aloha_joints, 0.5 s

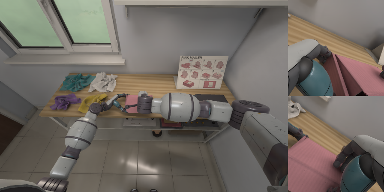R joints 69 31 -89 114 10 -83 88, 613 22 863, 16 0 -99, 99 -1 16, 53, tips 21 22 153, 30 96 154, 6 96 154. L joints 18 23 -9 88 82 -45 6, 663 148 798, 2 -89 -46, -100 -3 0, 119, tips 21 20 147, 30 -137 150, 6 -131 154. Torso joints 540. Base. Head 1 50. Camera 142 1 1514, 64 1 -77, 2 -100 0
[0.321, 0.406, -0.157, 1.541, 1.440, -0.785, 0.100, 1.00, 0.021, 0.020, 0.147, 0.030, -0.137, 0.150, 0.006, -0.131, 0.154, 1.203, 0.548, -1.552, 1.983, 0.174, -1.448, 1.541, 0.45, 0.021, 0.022, 0.153, 0.030, 0.096, 0.154, 0.006, 0.096, 0.154, 0.540, 0.000, 0.000, 0.000, 0.019, 0.872]

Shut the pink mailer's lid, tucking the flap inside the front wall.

[0.322, 0.407, -0.159, 1.538, 1.441, -0.788, 0.096, 0.99, 0.020, 0.012, 0.149, 0.030, -0.124, 0.154, 0.005, -0.123, 0.155, 1.203, 0.548, -1.515, 1.982, 0.431, -1.472, 1.482, 0.73, 0.022, 0.007, 0.153, 0.030, 0.110, 0.155, 0.006, 0.117, 0.154, 0.540, 0.000, 0.000, 0.000, 0.018, 0.872]
